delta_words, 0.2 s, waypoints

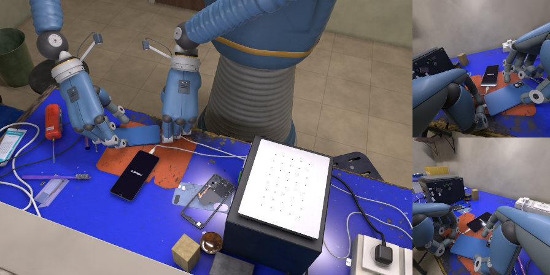R -245 793 646, 50 87 7, 11 1 -99, 38, tips 27 31 190, 27 119 192, 11 70 120, -18 64 106. L -114 822 659, -23 97 -6, -12 3 99, 0, tips 30 -59 176, 33 -88 179, 11 -72 101, -19 -69 90. Camera 829, 1 79 62, 100 -2 0

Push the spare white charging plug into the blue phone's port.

R up 1 tipaway 0 open 1t500500500i500500500m500500500r500500500 L right 2 open 1t501496498i501505498m500500500r500500500
